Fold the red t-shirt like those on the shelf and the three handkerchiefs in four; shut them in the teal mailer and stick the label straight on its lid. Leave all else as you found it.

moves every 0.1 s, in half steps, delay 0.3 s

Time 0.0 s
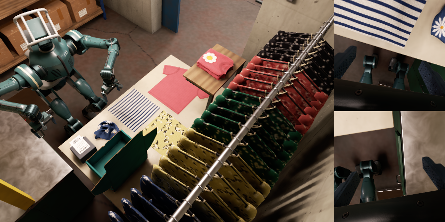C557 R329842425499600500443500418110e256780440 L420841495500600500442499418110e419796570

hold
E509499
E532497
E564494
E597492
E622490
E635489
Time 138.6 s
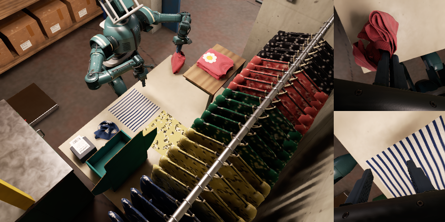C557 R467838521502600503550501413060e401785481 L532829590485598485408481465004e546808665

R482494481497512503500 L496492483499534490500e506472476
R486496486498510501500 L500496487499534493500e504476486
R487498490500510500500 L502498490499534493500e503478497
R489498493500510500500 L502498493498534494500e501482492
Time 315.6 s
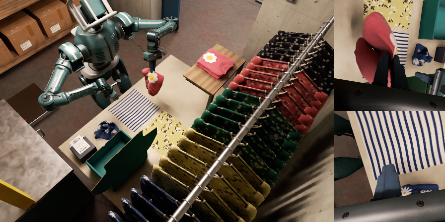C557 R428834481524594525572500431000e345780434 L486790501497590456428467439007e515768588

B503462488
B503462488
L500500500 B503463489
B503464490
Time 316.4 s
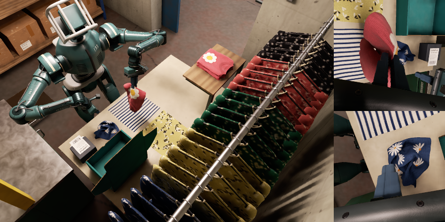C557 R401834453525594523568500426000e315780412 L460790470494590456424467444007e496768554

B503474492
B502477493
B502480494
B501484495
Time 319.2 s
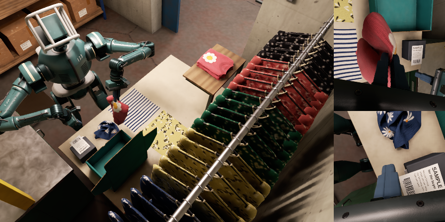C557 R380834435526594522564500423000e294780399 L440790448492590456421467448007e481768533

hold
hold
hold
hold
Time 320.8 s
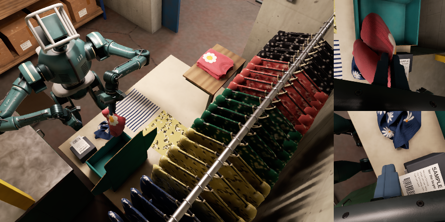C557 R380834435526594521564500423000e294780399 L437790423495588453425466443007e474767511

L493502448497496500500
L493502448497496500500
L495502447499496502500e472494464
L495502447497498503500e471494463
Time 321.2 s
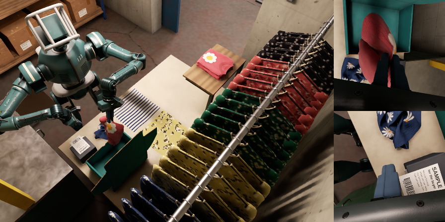C557 R380834435526594521564500423000e294780399 L436790411496587452427465442007e468766502

L492500447497498503500e470494468
L493502448499496502500
L493500448497496500500
L493504448
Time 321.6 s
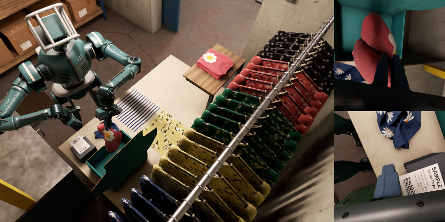C557 R380834435526594522564500423000e294780399 L434791400496587451429463440007e462765494

L492510450
L488518451
L485522455
L486520457
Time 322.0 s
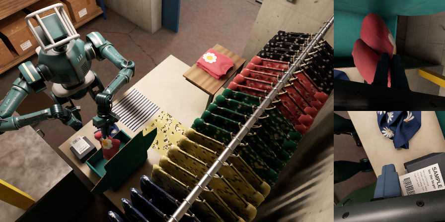C557 R380834435526594521564500423000e294780399 L433792388496587450430462439007e453765486

L492510472
hold
hold
L502500501
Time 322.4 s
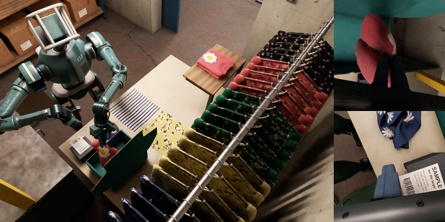C557 R380834435526594522564500423000e294780399 L430796380496587450430462439007e444766479

hold
hold
hold
hold
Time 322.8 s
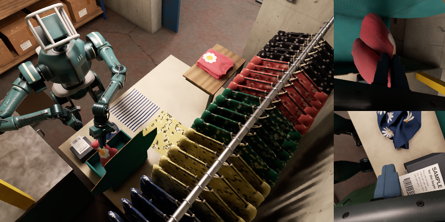C557 R380834435526594522564500423000e294780399 L430796380496586450430462439007e444766480

hold
L498500499
hold
hold
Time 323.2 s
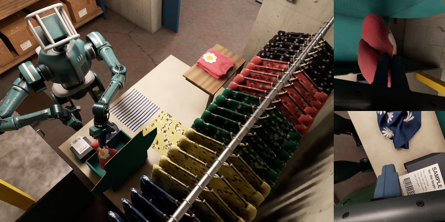C557 R380834435526594522564500423000e294780399 L430796380496586450430462439007e444766480

hold
hold
hold
hold
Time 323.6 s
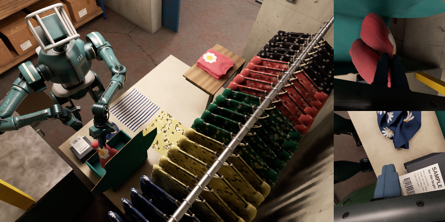C557 R380834435526594522564500423000e294780399 L430796379496586450430462439007e444766479

hold
hold
hold
hold
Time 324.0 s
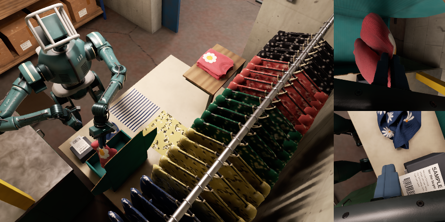C557 R380834435526594522564500423000e294780399 L430796379496586450430462439007e444766479

hold
hold
hold
hold
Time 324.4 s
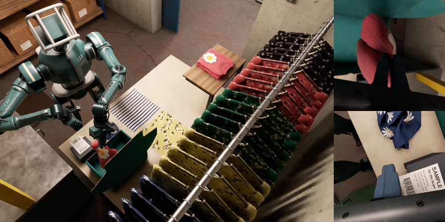C557 R380834435526594522564500423000e294780399 L430796379496586450430462439007e444766479

hold
hold
hold
hold
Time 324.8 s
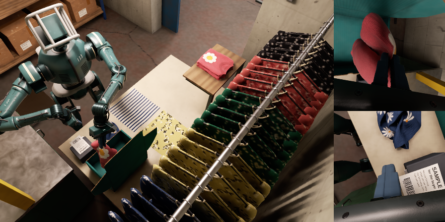C557 R380834435526594522564500423000e294780399 L430796379496586450430462439007e444766479

hold
hold
hold
hold
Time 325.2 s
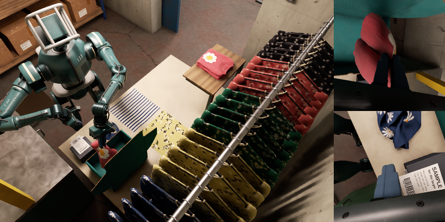C557 R380834435526594522564500423000e294780399 L430796379496586450430462439007e444766479

hold
hold
hold
hold
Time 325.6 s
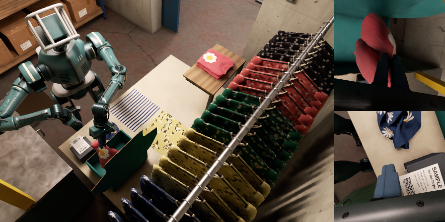C557 R380834435526594522564500423000e294780399 L430796379496586450430462439007e444766479

hold
L494524492499498502500
L488550483
L485560477500500503500
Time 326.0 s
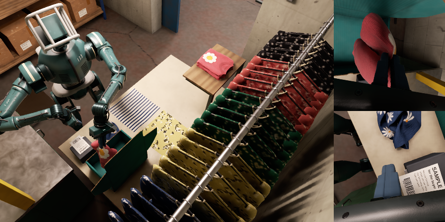C557 R380834435526594522564500423000e294780399 L430796379496586450430462439007e444766479

L481556476497502503500
L478554477497502503500
L479552475500500503500
L481548476
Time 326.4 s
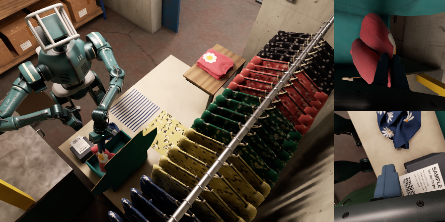C557 R380834435526594522564500423000e294780399 L426808375495586449431460440007e440772477

L484544482502500501500
L492540491
L498538499503500503500
L510536510
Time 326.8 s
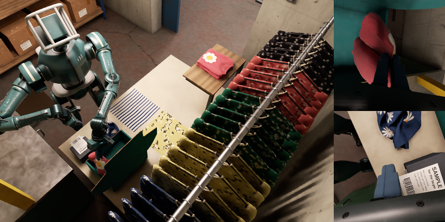C557 R380834435526594521564500423000e294780399 L422819370493586450432459439007e431777473

L516536521504498501500
L526534529507498501500e540514520
L527534533507498501500e543514520
L529534534507498501500e544516525
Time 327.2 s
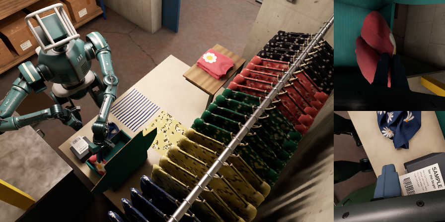C557 R380834435526594522564500423000e294780399 L424827372493587452432460438007e433781474

L529534537507500501500
L531536538507500501500
L534536538506498502500
L532538537506498502500
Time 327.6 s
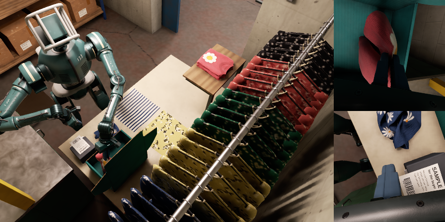C557 R380834435526594522564500423000e294780399 L430835380493590456433463435007e442785479

L531540538507500501500
L531542538507500501500
L534542538507500501500
L534542538508498499500
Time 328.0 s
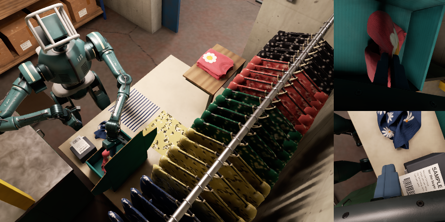C557 R380834435526594522564500423000e294780399 L437843388492592461434466433007e450790484

L532544539510498498500
L531542538510498498500e519506521
L531538538510498498500e517506517
L531532535513498497500
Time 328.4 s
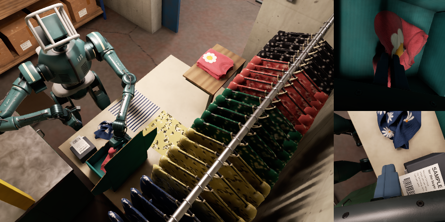C557 R380834435526594522564500423000e294780399 L444853396493594466434470431007e455794490

L524530530514498496500
L515516517
L505506507
hold
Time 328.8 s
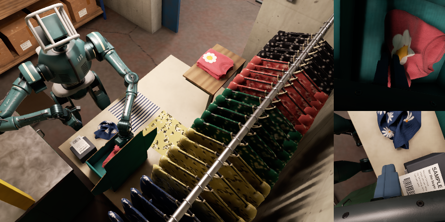C557 R380834435526594522564500423000e294780399 L451860404496597474435478427006e457796492

hold
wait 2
L508504506508504496500
L515510513515508494500
L517512517515508494500
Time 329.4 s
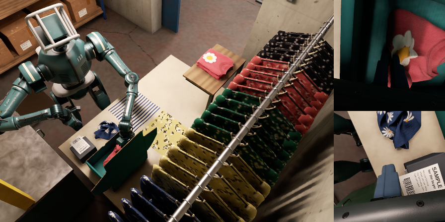C557 R380834435526594522564500423000e294780399 L451861405496597475435479427006e458796493

L513510516512508494506
L510506510508504496500
hold
hold
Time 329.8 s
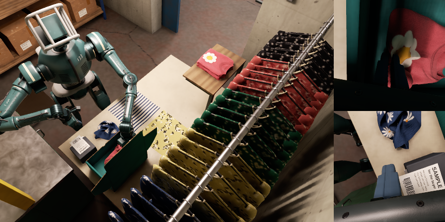C557 R380834435526594522564500423000e294780399 L454863408499599484430488429006e455796490

hold
hold
hold
hold
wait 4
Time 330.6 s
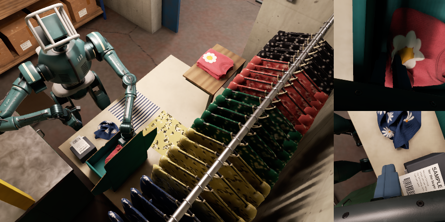C557 R380834435526594522564500423000e294780399 L455864408500599487430491430013e454795490

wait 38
L500500500500500500508
L498500499
L498500496500500500509
L497500495
hold
L498500499
hold
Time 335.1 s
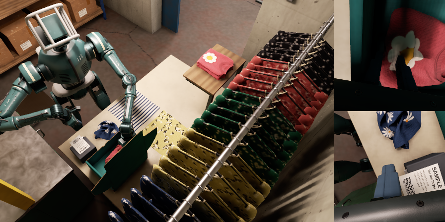C557 R380834435526594522564500423000e294780399 L455864408500599487430491430027e454795489

hold
L500496500
L499480502
L497462503
L494450501502498501500
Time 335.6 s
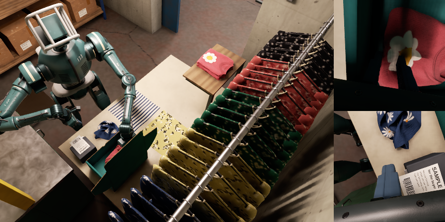C557 R380834435526594522564500423000e294780399 L454863408500599487430491430027e454795489

L488446498503496503500
L480438489503496505500
L471434482505496507500e480460474
L463432475506494508500
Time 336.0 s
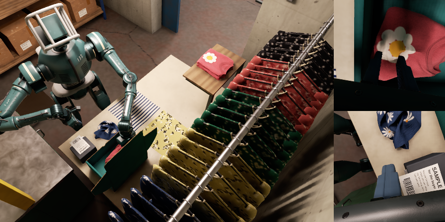C557 R380834435526594522564500423000e294780399 L453853408499599488431491428027e456791489

L463438475506492508500
L479462485
L494488495
hold
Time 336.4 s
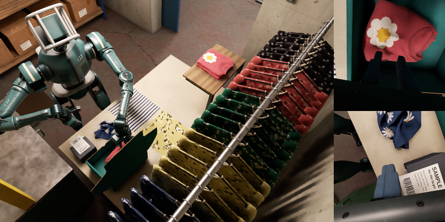C557 R380834435526594522564500423000e294780399 L446839403494599492435490425027e449783483

hold
L502496507498514499514
L506492512498528496500
L509492515497532495500
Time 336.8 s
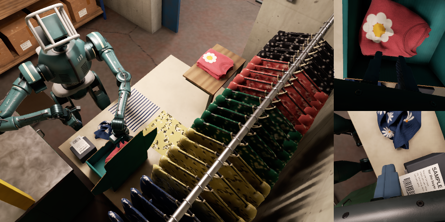C557 R380834435526594522564500423000e294780399 L445837402494599492435490425027e448782482

L507492514497532495500
L507492514497532495500
L504490514497534495500
L506490515498532496500
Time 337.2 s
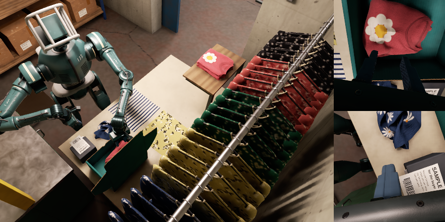C557 R380834435526594522564500423000e294780399 L446836405495599491420491441041e453782485

L507490514498532496500
L506492512497532495500
L504492514497532495500e519492518
L506492515498534496500e515492513
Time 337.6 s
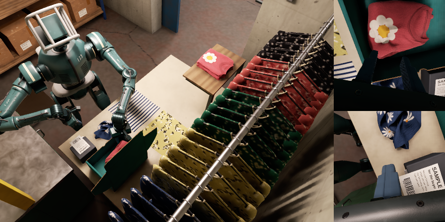C557 R380834435526594522564500423000e294780399 L447833408496599490407493464041e457781489

L507492514500534497500e513494513
L506494515501532496500e511496512
L506492515501532496500e511494512
L504492514500532497500
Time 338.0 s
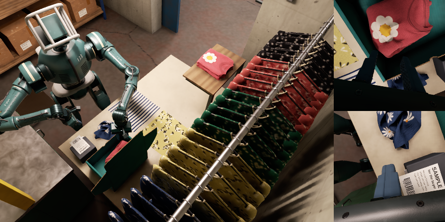C557 R380834435526594522564500423000e294780399 L449832411497599489401496489041e461780492

L506494515500532497500
L506494515501532496500
L504492514501534496500
L506492515501532496500
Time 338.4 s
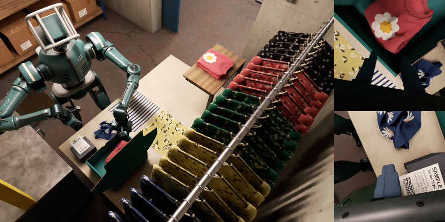C557 R380834435526594522564500423000e294780399 L450830414497599489401499513041e463779495

L506492515500532497500
L504492514500532497500
L504494514500530497500
L502496510500520497500
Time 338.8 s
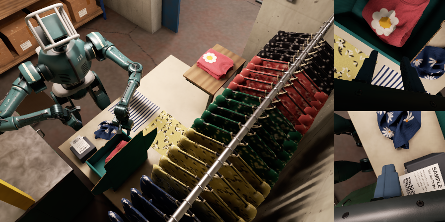C557 R380834435526594522564500423000e294780399 L451828418498599490407502538041e465778497

hold
hold
hold
L486500533500504503500e518496522
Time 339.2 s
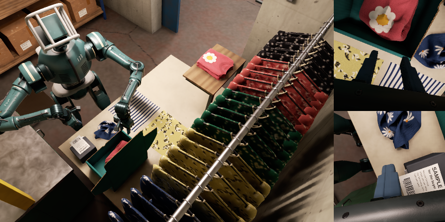C557 R380834435526594522564500423000e294780399 L452827420498599490414504551041e467778499

L472500565499510504500
L470500578499512504500
L467500579499512504500
L465500577499512504500
L465502577501512506500
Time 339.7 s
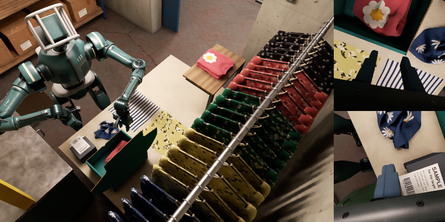C557 R380834435526594522564500423000e294780399 L448827429496599489417503555041e473779508

L467504579502512504500
L468506577500512503500e518502554
L466510576499512502500e517500555
L466514576499510502500
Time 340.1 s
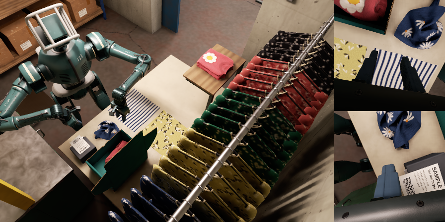C557 R380834435526594522564500423000e294780399 L441827446492599489422501563041e478781521

L466516576499510502500
L468516574499510502500
L468516574499510502500
L468516574499510502500
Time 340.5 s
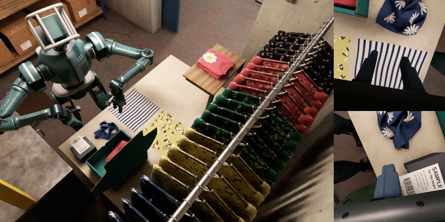C557 R380834435526594522564500423000e294780399 L434830462491599489427501569041e481782533

L468514574497510500500
L470514568497510500500
L483508543
hold
